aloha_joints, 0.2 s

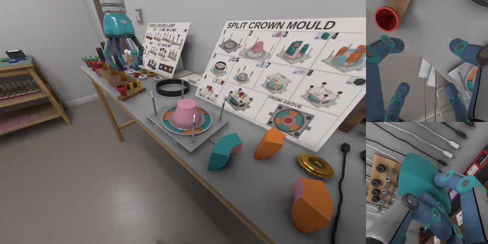R joints 74 129 -74 129 -69 81 -112, 243 -506 249, -1 -1 -100, 62 -79 0, 0, tips 0 22 81, 21 0 124, 0 -5 106, -21 0 123. L joints 96 52 -105 73 -67 71 1, 561 285 150, 0 0 -100, 84 -54 0, 71, tips 0 42 123, 43 0 123, 0 -42 123, -43 0 123. Torso joints 495. Base. Head 11 38. Camera 161 17 251, 77 16 -62, 20 -98 0
[1.684, 0.902, -1.828, 1.268, -1.173, 1.232, 0.015, 0.56, 0.000, 0.042, 0.123, 0.043, 0.000, 0.123, 0.000, -0.042, 0.123, -0.043, 0.000, 0.123, 1.283, 2.249, -1.297, 2.244, -1.209, 1.419, -1.957, 0.00, 0.000, 0.022, 0.081, 0.021, 0.000, 0.124, 0.000, -0.005, 0.106, -0.021, 0.000, 0.123, 0.495, 0.000, 0.000, 0.000, 0.200, 0.667]

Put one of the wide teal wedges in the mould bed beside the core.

[1.683, 0.900, -1.828, 1.267, -1.174, 1.232, 0.014, 0.57, 0.000, 0.042, 0.123, 0.043, 0.000, 0.123, 0.000, -0.043, 0.123, -0.043, 0.000, 0.123, 1.301, 2.099, -1.209, 2.286, -1.210, 1.461, -1.909, 0.00, 0.000, 0.023, 0.083, 0.012, 0.000, 0.121, 0.000, -0.010, 0.102, -0.012, 0.000, 0.120, 0.495, 0.000, 0.000, 0.000, 0.199, 0.667]
